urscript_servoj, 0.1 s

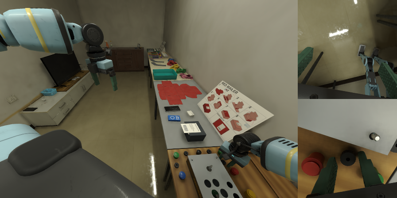R joints 95 29 -115 70 -87 59 -112, 544 -233 25, 0 1 -100, 45 89 1, 36. L joints -6 125 25 99 122 -85 22, 420 425 413, 0 0 -100, 0 -100 0, 110. Torso joints 488. Base. Camera 130 40 647, 72 37 -59, 45 -89 0
servoj([1.6640, 0.5102, -2.0092, 1.2201, -1.5168, 1.0274, -1.9506]) # right
rq_move(172) # right
servoj([-0.1007, 2.1849, 0.4374, 1.7364, 2.1335, -1.4891, 0.3875]) # left
rq_move(0) # left
set_torso([0.488])
set_base([0.000, 0.000, 0.0000])

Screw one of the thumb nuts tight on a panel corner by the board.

servoj([1.6435, 0.4983, -2.0082, 1.1942, -1.5205, 1.0136, -1.9603]) # right
set_base([0.000, 0.000, 0.0001])
